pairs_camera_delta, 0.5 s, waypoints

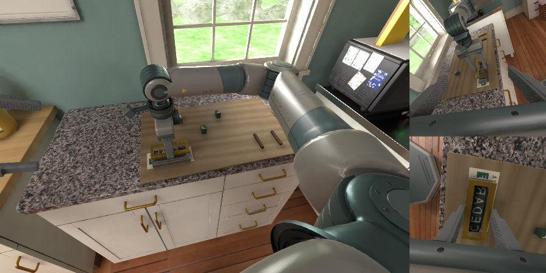R -124 39 636, -3 65 76, -23 -74 63, 54. L -341 -5 358, 76 1 65, 32 86 -39, 128. Base. Camera 547, 0 -71 -70

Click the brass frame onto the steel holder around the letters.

R: position x=-1 y=+8 z=+9 rotation rx=+2.7 ry=-0.5 rz=+0.5 grip=-10 | L: position x=+0 y=+0 z=+0 | base forward=+0 left=+0 turn_left=+0.0
